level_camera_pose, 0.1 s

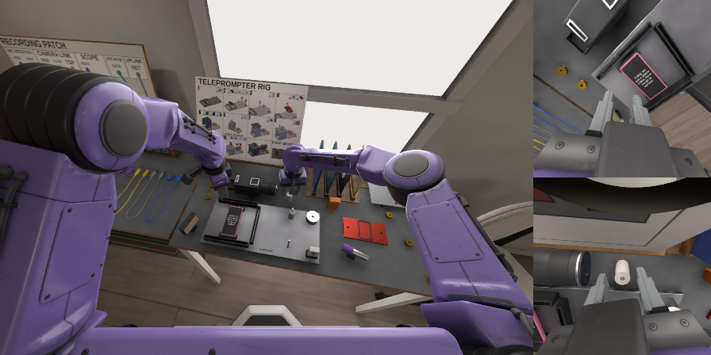R 97 671 456, 0 100 0, 100 0 8, 44. L -159 572 394, -1 100 -1, 43 0 -90, 29. Base. Head 0 52. Camera 1530, 0 78 62, 100 0 0
R524668364500600500600500508044 L460643348499600499543500410029 B500500500 E500500

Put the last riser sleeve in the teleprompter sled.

R524673364499600500600501508044
